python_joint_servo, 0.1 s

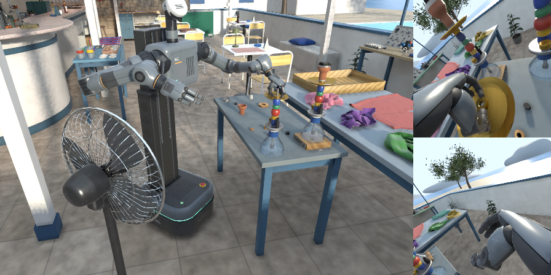R joints -40 70 51 132 95 -45 61, 477 -373 1110, 34 74 -58, 91 -42 -1, 46, tips 17 15 123, 26 78 125, 6 78 124, -13 40 67. L joints 7 62 -10 123 42 -75 40, 546 336 919, -2 0 -100, -100 -6 2, 12, tips 17 -26 107, 26 -65 110, 6 -45 63, -14 -42 56. Torso joints 621. Base. Camera 1142 -1258 1492, -51 73 -45, 83 56 -1
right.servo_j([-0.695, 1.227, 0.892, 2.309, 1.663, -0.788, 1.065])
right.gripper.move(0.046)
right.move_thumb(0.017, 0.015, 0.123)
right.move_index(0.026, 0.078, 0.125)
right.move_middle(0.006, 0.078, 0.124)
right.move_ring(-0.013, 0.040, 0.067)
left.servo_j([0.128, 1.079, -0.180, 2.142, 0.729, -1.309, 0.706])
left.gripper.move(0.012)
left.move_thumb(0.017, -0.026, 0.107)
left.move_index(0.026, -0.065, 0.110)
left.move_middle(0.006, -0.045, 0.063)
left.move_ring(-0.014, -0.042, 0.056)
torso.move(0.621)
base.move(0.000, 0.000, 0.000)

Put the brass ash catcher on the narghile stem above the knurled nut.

right.servo_j([-0.694, 1.226, 0.892, 2.309, 1.665, -0.789, 1.063])
right.gripper.move(0.047)
right.move_index(0.026, 0.078, 0.124)
right.move_ring(-0.013, 0.041, 0.067)
left.servo_j([0.313, 1.046, -0.270, 2.121, 0.739, -1.414, 0.761])
left.gripper.move(0.000)
left.move_thumb(0.019, -0.039, 0.102)
left.move_index(0.025, -0.052, 0.103)
left.move_middle(0.006, -0.044, 0.064)
left.move_ring(-0.013, -0.042, 0.057)
